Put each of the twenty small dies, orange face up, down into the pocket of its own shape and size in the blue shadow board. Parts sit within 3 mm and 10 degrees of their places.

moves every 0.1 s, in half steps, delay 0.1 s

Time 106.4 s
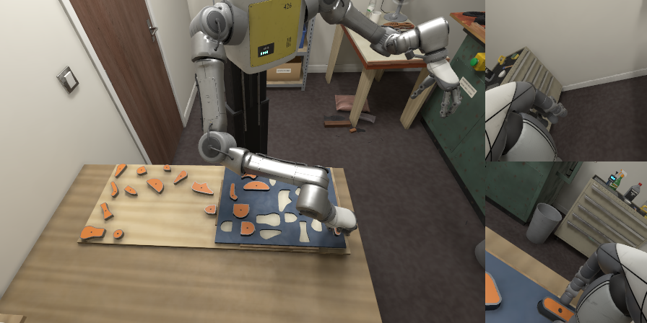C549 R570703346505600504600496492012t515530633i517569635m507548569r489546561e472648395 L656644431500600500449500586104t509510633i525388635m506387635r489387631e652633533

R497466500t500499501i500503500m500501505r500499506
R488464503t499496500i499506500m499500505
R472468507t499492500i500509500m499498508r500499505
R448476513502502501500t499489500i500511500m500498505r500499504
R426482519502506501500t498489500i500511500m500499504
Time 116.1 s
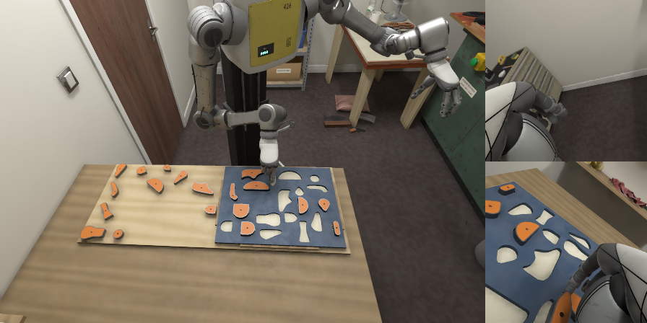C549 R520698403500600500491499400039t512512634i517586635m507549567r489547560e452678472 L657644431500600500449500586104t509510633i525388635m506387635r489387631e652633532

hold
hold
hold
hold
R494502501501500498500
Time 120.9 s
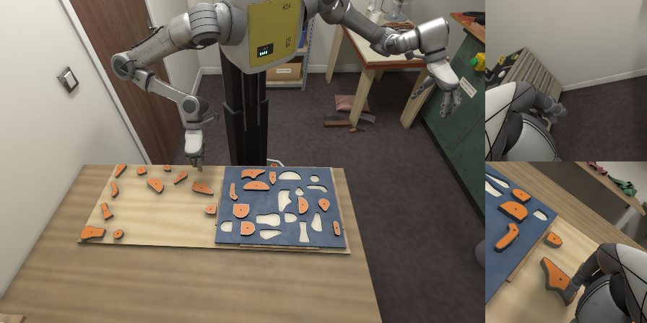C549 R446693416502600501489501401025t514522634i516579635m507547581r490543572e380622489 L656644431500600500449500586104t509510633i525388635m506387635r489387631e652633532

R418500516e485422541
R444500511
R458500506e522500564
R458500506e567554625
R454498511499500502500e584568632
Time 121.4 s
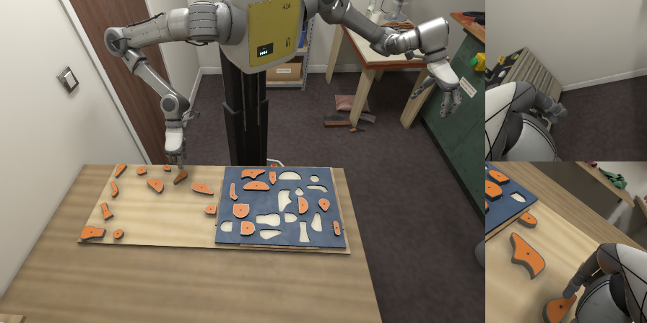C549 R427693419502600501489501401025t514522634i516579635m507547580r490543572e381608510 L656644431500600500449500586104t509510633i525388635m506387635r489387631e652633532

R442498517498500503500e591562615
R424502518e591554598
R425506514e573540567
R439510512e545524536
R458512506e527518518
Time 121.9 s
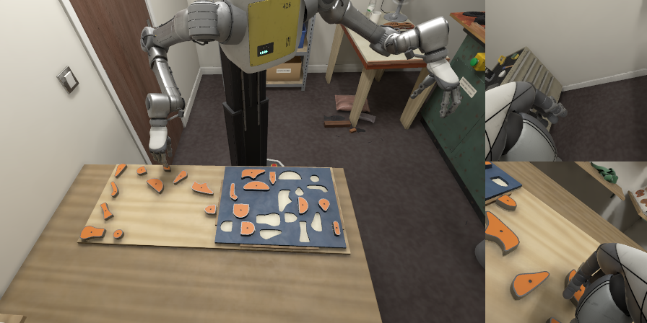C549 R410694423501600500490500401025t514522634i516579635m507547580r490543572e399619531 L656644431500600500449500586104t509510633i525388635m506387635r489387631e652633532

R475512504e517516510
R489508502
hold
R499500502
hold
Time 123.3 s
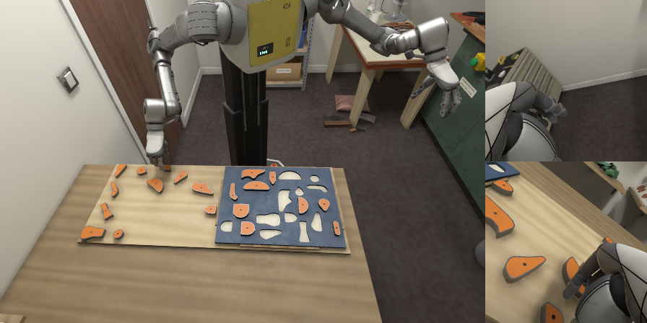C549 R407701423500600500490500400025t514522634i516579635m507547580r490543572e403623532 L656644431500600500449500586104t509510633i525388635m506387635r489387631e652633532

R499526502
R499516502
R499508502
hold
hold
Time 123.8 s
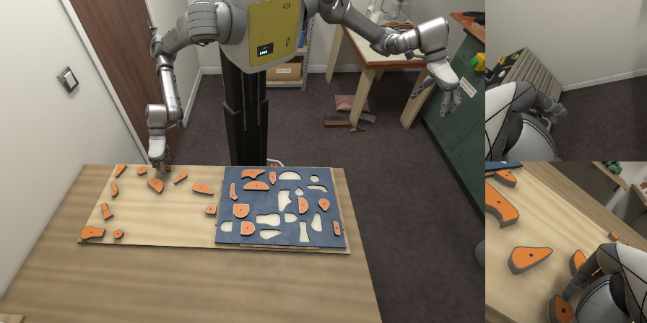C549 R407706423500600500490500400025t514522634i516579635m507547580r490543572e405627531 L656644431500600500449500586104t509510633i525388635m506387635r489387631e652633532

Rt500501500i500499500
Rt501505500i500495500
Rt501508500i500492500
hold
Rt500504499i500496499m500500499r500500499
Rt500507498i501493498m500500496r500500497
Rt500507498
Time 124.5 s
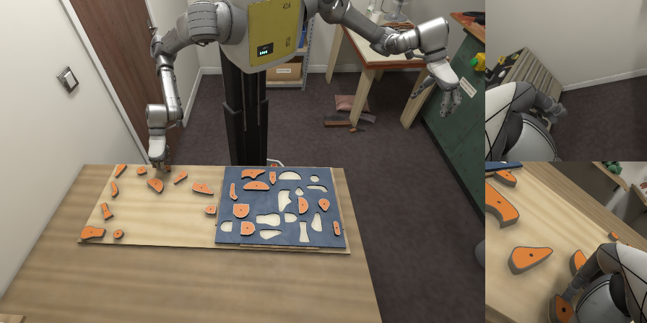C549 R407706423500600500490500400015t515529634i516573635m507547580r490543572e405627531 L656644431500600500449500586104t509510633i525388635m506387635r489387631e652633532

R499492502t500507499m500500496r500500497
R499484502t500506499m500500497r500500497
R497472500t500506499m500500497r500500497
R500462500500498500500t500506499m500500497r500500497
R510462497500494500500t500506499m500500497r500500497
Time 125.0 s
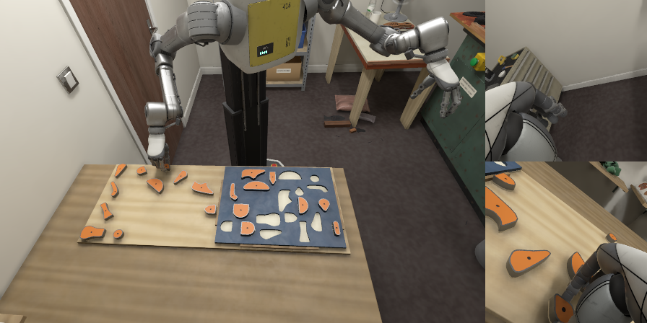C549 R407703423500600500490500400013t515530634i517572635m507547574r490543567e404625531 L656644431500600500449500586104t509510633i525388635m506387635r489387631e652633532

R521470496500490500500
R539480492500482500500t500506499i500493499m500500497r500501497
R555486486500474500500
R569490481500468500500
R577494480500464500500t500507498m500501499r499502499
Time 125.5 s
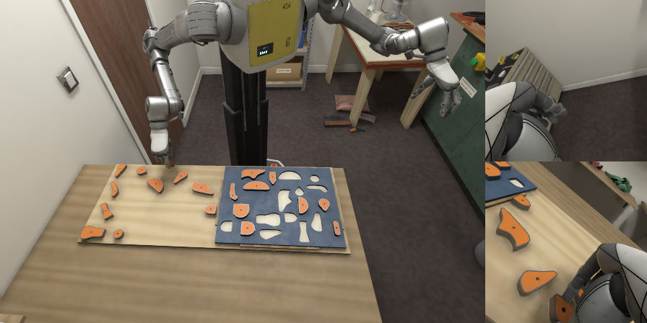C549 R415696421499600500503500400014t515530634i516571635m507547570r490544562e399621529 L656644431500600500449500586104t509510633i525388635m506387635r489387631e652633532

R581498478501462498500
R581498478500460497500
R583498479500460497500
R583500479501462498500
R583500479501462498500t500507499i501493498
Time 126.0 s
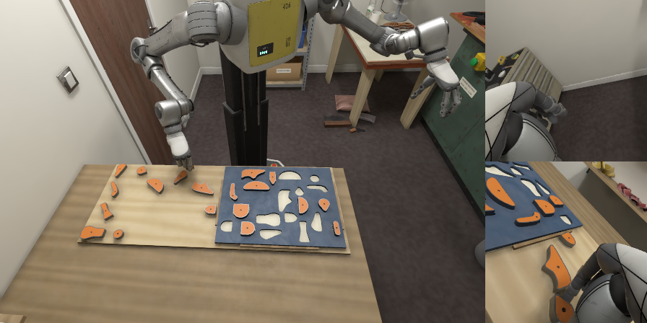C549 R439695415499600500541500409014t515530634i516571635m507548569r489546561e387624510 L656644431500600500449500586104t509510633i525388635m506387635r489387631e652633532

R583498479500460497500t500507499
R583498479500460497500t500507499
R583498479501462498500t500508499
R583498479501462498500t500508498
R583498479500462500500t500508498
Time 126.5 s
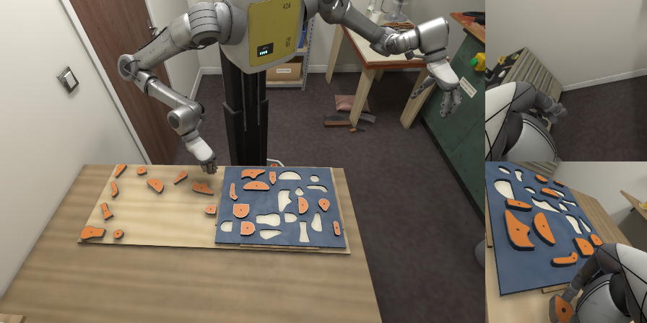C549 R459695410499600500567501426014t515529634i516571635m507548569r489546561e383628489 L656644431500600500449500586104t509510633i525388635m506387635r489387631e652633532

R581498478501462498500t500507498
R581498478501462498500t500507498
R583498479500460497500t500507498
R583498479500460497500t499507499
R583498479501462498500t499507499
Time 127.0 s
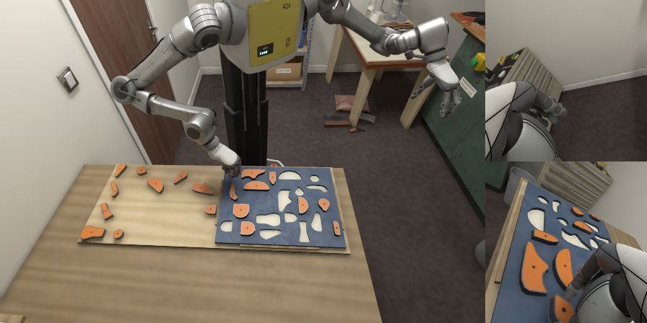C549 R482695404499600500589501454014t515530634i516571635m507548569r489546561e384633458 L656644431500600500449500586104t509510633i525388635m506387635r489387631e652633532

R583498479501462498500t499507499
R584498478501462498500t499508498
R584496478501462498500t499508498
R583496479501462498500t499508498
R584496481501462498500t499507498
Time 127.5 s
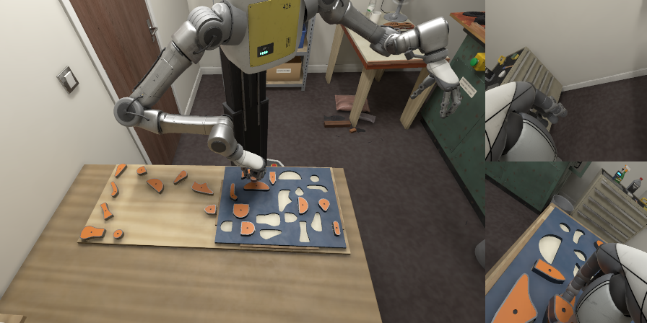C549 R504696398499600499599501488014t515530634i516571635m507548569r489546561e397637428 L656644431500600500449500586104t509510633i525388635m506387635r489387631e652633532

R584498481501462498500t499507498e581510411
R586496479501460498500t499507498e587508417
R586496479501462498500t499507498
R583496479501462498500t499507499
R576500482501466498500t499507499
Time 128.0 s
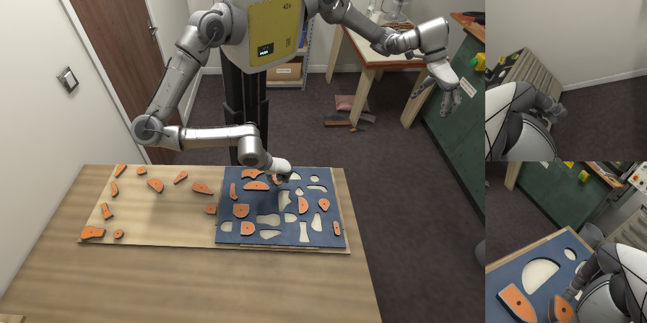C549 R526696392499600500597501524014t515530634i516571635m507548569r489546561e419639405 L656644431500600500449500586104t509510633i525388635m506387635r489387631e652633532

R568502483501470498500t499507499
R552508487500474500500t499508498
R539512492498480499500t499508498
R525516496498488499500t499508498
R513516500500494500500t499507498
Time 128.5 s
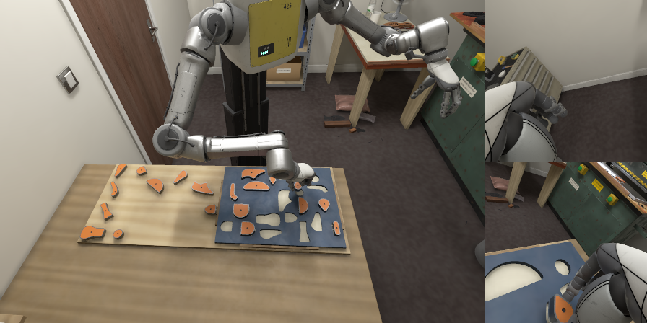C549 R543698387499600500587501549014t515530634i516571635m507548569r489546561e438639393 L656644431500600500449500586104t509510633i525388635m506387635r489387631e652633533

R506510499t499507498
R500502500t499507498
Rt499508498
Rt499508498
Rt499508498
Rt499507498
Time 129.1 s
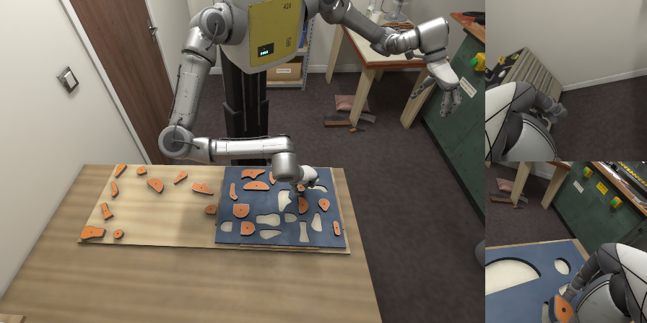C549 R545700387499600500586501551014t515530634i516571635m507548569r489546561e441640393 L656644431500600500449500586104t509510633i525388635m506387635r489387631e652633533

R497498500t498507498
Rt498507498
Rt498508499
Rt498508499
Rt498508498
Rt498508498
R496500502t498508498
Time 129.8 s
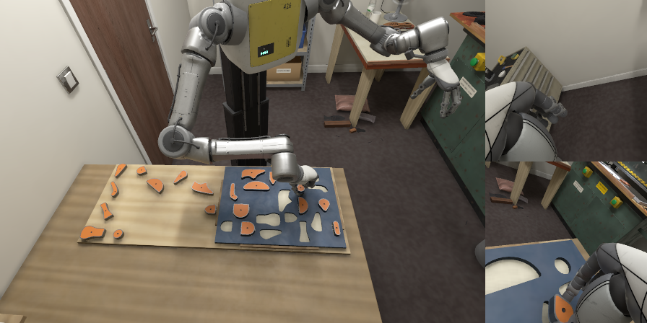C549 R545700387499600500586501551014t515530634i516571635m507548569r489546561e441640393 L656644431500600500449500586104t509510633i525388635m506387635r489387631e652633533

R496504502501498498500t498507498
R498508503t498507498
R499510502t498507498
R499510502t498508498
R499508502t498508498
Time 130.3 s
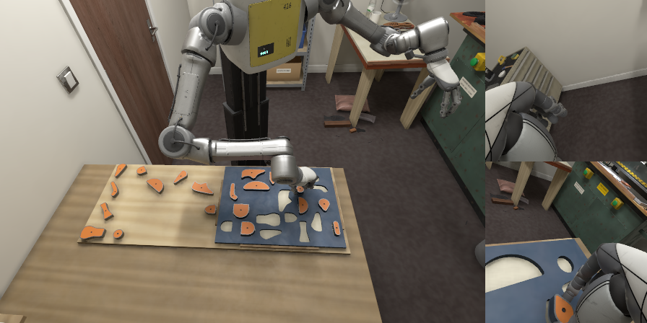C549 R545703387500600501585500552014t515530634i516571635m507548569r489546561e441640393 L656644431500600500449500586104t509510633i525388635m506387635r489387631e652633533

R499504502t498508498
Rt498508498
Rt498508498
Rt498508498
Rt498505499i501495499
Rt499502500i500499500
Rt500499500i500501500
hold
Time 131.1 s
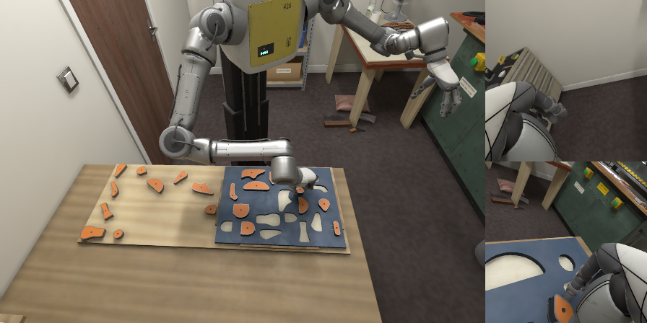C549 R545704387500600501585500552015t515529634i516572635m507548569r489546561e441641393 L656644431500600500449500586104t509510633i525388635m506387635r489387631e652633533

Rt500499500i500501500
Rt500499500i500501500
Rt500497500i500503500
hold
Rm500499503r500499503
Rt500499500i500501500m500500506r500499505
Rt500499500i500501500m500498508r500498507
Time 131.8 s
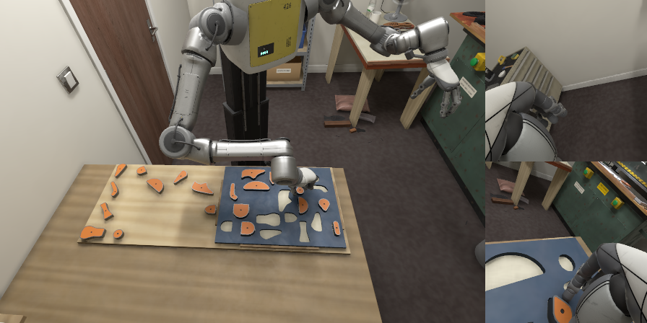C549 R545704387500600501585500552020t514525634i516576635m507548569r489546562e441641393 L656644431500600500449500586104t509510633i525388635m506387635r489387631e652633533

R499490502m499500507r500499506
R499480502m499500505r500499505
R497470500m500500502
R493466502t499497500i500502500m500500502
R482468504t499494500i500505500m500500502
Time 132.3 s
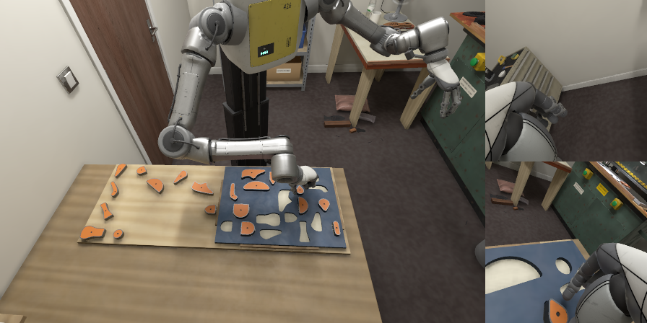C549 R545700387500600500585500552021t514525634i516577635m507547578r489544571e441639392 L656644431500600500449500586104t509510633i525388635m506387635r489387631e652633533

R466472505500504500500t498491500i500509500
R442478507500508500500t498490500i500511500
R423484510500508500500t498489500i500511500
R404492511502510501500t498489500i500510500
R393494510502512501500i500507500
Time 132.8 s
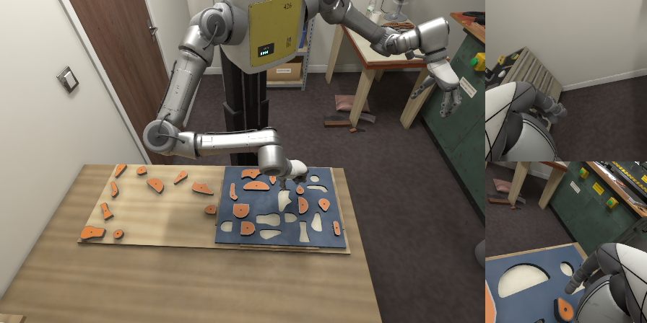C549 R531693389500600500588500547041t512511634i516591635m507547580r489544571e423632396 L656644431500600500449500586104t509510633i525388635m506387635r489387631e652633533

R389498512500512500500
R390500510500512500500
R392502511500512500500
R390500513502514501500
R390500513502514501500
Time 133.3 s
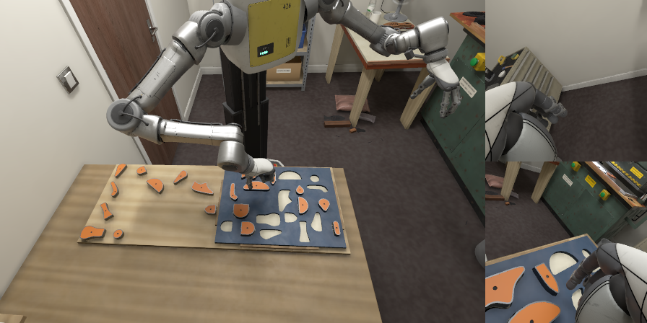C549 R505693391500600500593500538050t511505634i516596635m507547580r489544571e402620406 L656644431500600500449500586104t509510633i525388635m506387635r489387631e652633533

R389500512500512500500
R390500510500512500500
R392500511500512500500
R392500511499512502500
R393500513499512502500
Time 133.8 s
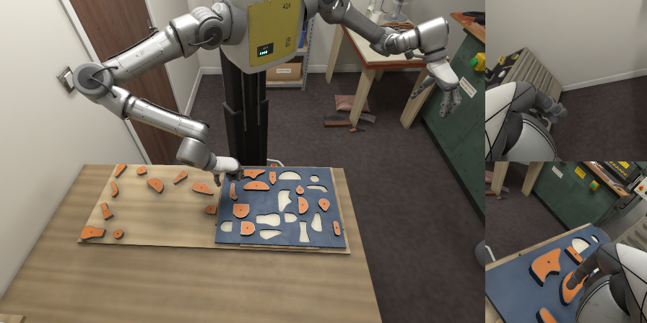C549 R475693394501600500597499526050t511505634i516596635m507547580r489544571e385596417 L656644431500600500449500586104t509510633i525388635m506387635r489387631e652633532

R402502511502512501500
R413504510502510501500
R431508509502508501500
R445510507
R464512505500504500500
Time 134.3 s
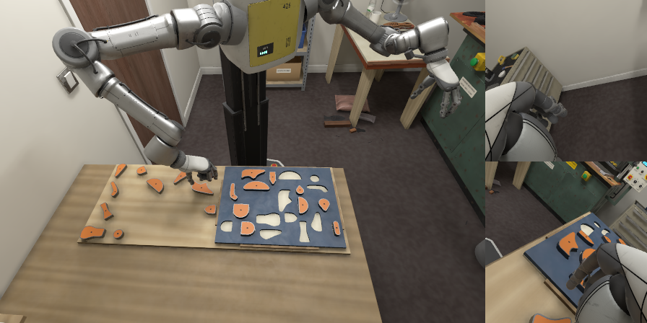C549 R450694397501600500599499516050t511505634i516596635m507547580r489544571e382575423 L656644431500600500449500586104t509510633i525388635m506387635r489387631e652633532

R481510506
R492506504
hold
hold
hold
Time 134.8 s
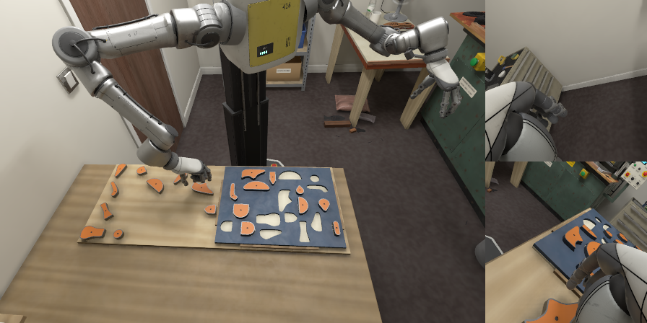C549 R446696397501600500599499514050t511505634i516596635m507547580r489544571e381576424 L656644431500600500449500586104t509510633i525388635m506387635r489387631e652633532

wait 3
R500496503
hold
R500498503
hold
R500502503
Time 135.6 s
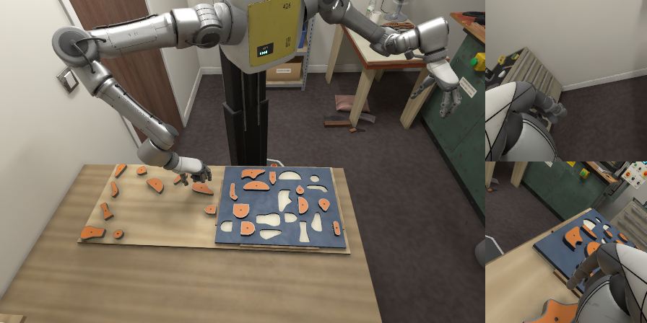C549 R446696397501600500599499514050t511505634i516596635m507547580r489544571e381576424 L656644431500600500449500586104t509510633i525388635m506387635r489387631e652633532

R500518503499500502500
R499532504
R500536503
R500534503500500500500
R500524503
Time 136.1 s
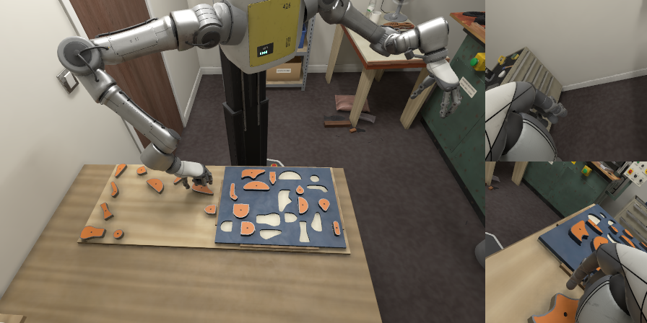C549 R446703397500600500599500514050t511505634i516596635m507547580r489544571e380583425 L656644431500600500449500586104t509510633i525388635m506387635r489387631e652633532

R499514502
R499506502
hold
hold
Ri500497500
R500498503t501504500i500494500
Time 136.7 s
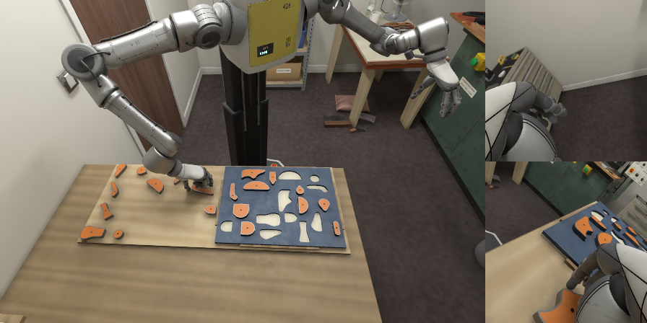C549 R446706397500600500599500515050t511505634i516596635m507547580r489544571e380588426 L656644431500600500449500586104t509510633i525388635m506387635r489387631e652633532

Rt501507500i500491500
Rt502510500i500495500
Ri500495500
Rt500501500
Rt500504500i501490500m500500497r500500498
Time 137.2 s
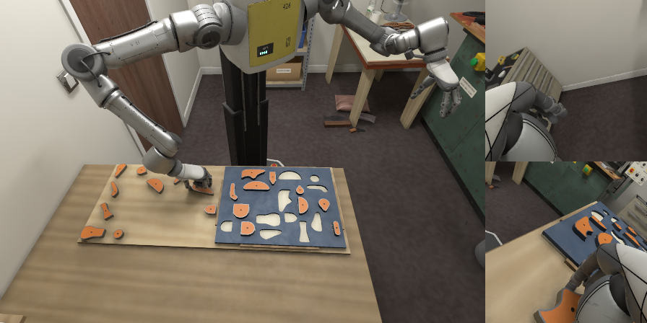C549 R446706397500600500599500515040t512512634i516589635m507547580r489544571e380588426 L656644431500600500449500586104t509510633i525388635m506387635r489387631e652633532

Rt500509499i501486499r500500497
R499496502t500510499i501488499m500500496
R499490502t500513499i501488499m500500497r500500497
R500482503t501513499m500500497r500500497
R500470503t501513499m500500497
R503460502t501512499m500500497r500501497
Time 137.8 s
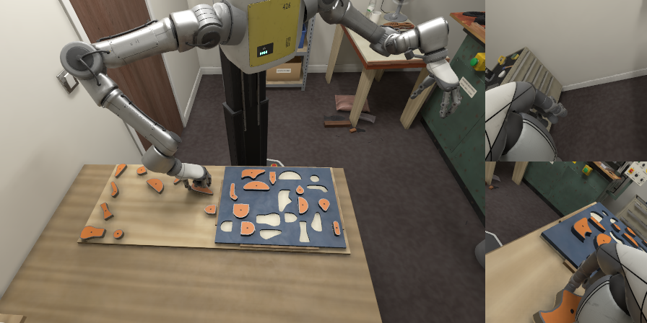C549 R446705397500600500599500515039t512511634i516586636m507547575r489544567e380586425 L656644431500600500449500586104t509510633i525388635m506387635r489387631e652633532

R512460501500506500500t501512499m500500497r500501497
R521470498500512500500t501512499m500500497
R536478495500518500500t501512499m500500497r500501497
R549484494500522500500t501512499m500500497e506502489
R559488494500524500500t501512499m500501498r500501498e488538516
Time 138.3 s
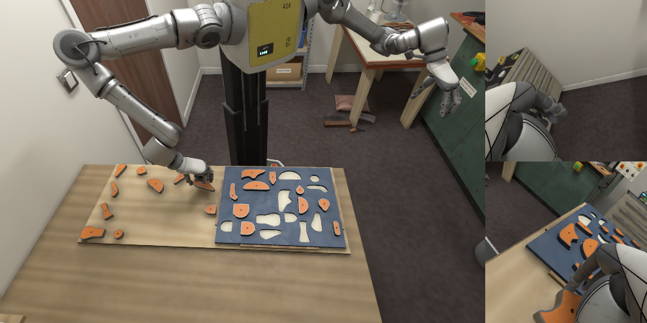C549 R451697396499600500600501506039t512512634i517587636m507547570r489545563e382577422 L656644431500600500449500586104t509510633i525388635m506387635r489387631e652633532

R562492497500526497500t501512499m500501498r500501499
R561496495497528498500t501512499m500502499r500501499
R569496491496532499500t501512499
R577498487497538500500t501512499
R582498484498540499500t501512499
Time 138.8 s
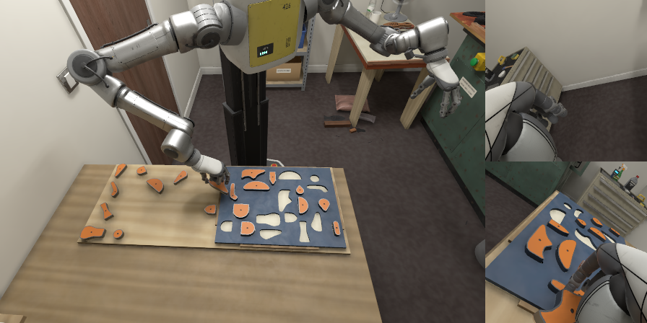C549 R467695394500600501598501482040t512512634i517587636m507549568r489547560e378599433 L656643431500600500449500586104t509510633i525388635m506387635r489387631e652633532

R586498485498540499500t501512499
R585498486497540500500t501512499
R584498488497540500500t501512499
R584498488497540500500t501512499
R584498488497540500500t501512499
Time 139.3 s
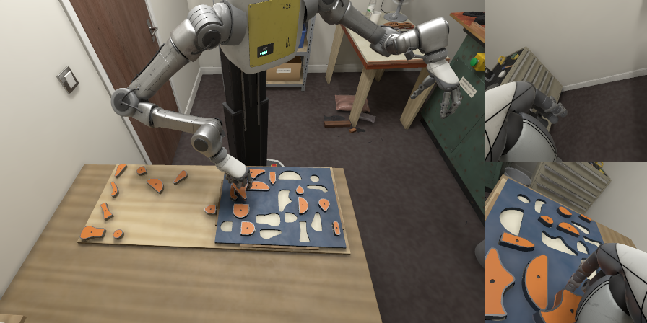C549 R490695390500600501585500448040t512512634i517587636m507549568r489547560e391639444 L656644431500600500449500586104t509510633i525388635m506387635r489387631e652633532

R584498488500540500500t501512499
R584498488500538500500t501512499
R584500488499538502500t501512499
R583500489499538502500
R576500492499536502500
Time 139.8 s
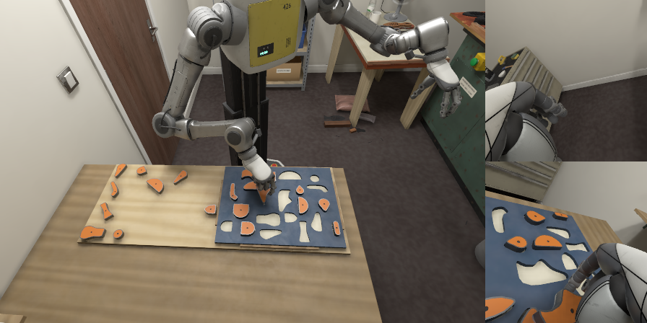C549 R514695385500600501558500419040t512512634i517587636m507549568r489547560e427668445 L656644431500600500449500586104t509510633i525388635m506387635r489387631e652633532

R568504493499532502500
R555510493500526500500
R541516495500518500500
R526518499497512500500
R513518500497508500500
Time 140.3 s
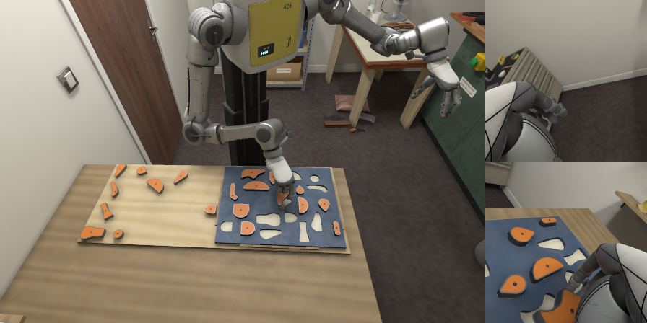C549 R530698383500600500537501407040t512512634i517587636m507549568r489547560e447675446 L657644431500600500449500586104t509510633i525388635m506387635r489387631e652633532

R503510500
hold
R497500500
hold
hold
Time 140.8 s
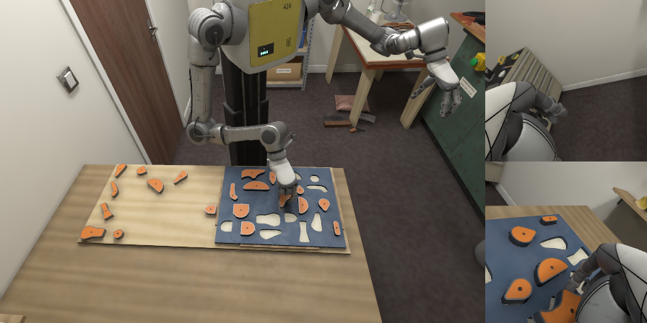C549 R531700383500600500535500406040t512512634i517587636m507549568r489547560e448676447 L656644431500600500449500586104t509510633i525388635m506387635r489387631e652633532

R499502502499500502500
R497506500495498504500
R497508500495498504500
R497510500498500503500
R497510500499500502500
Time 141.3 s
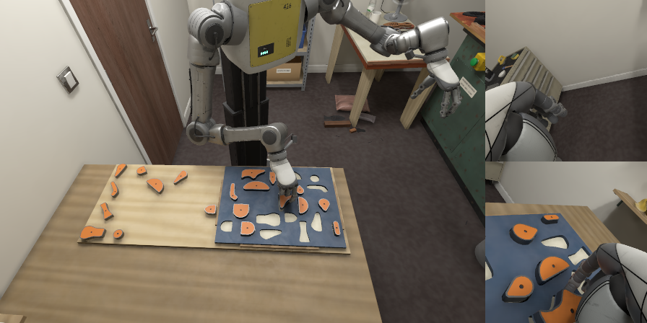C549 R531701382498600497536498407040t512512634i517587636m507549568r489547560e448676447 L657644431500600500449500586104t509510633i525388635m506387635r489387631e652633532

R497510500
R497506500
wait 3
R499500502
Rt501506500i500494499
Rt500501500i500500501
